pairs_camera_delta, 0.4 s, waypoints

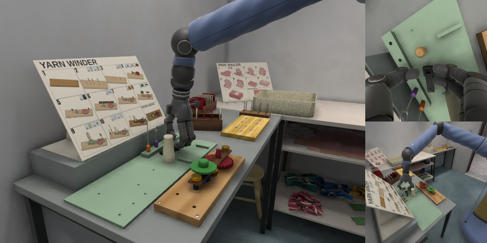R -23 75 900, -9 90 44, 51 42 -75, 27, tips 0 -25 158, 15 23 160, -15 26 161. Base. Camera 373, 0 -96 -29

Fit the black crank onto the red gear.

position x=-9 y=+0 z=-10 rotation rx=-4.6 ry=-10.7 rz=-6.2 grip=-1 thumb thumb_x=+0 thumb_y=+0 thumb_z=+0 index index_x=+0 index_y=+0 index_z=+0 middle middle_x=+0 middle_y=-3 middle_z=-1 | base forward=+0 left=+0 turn_left=+0.0
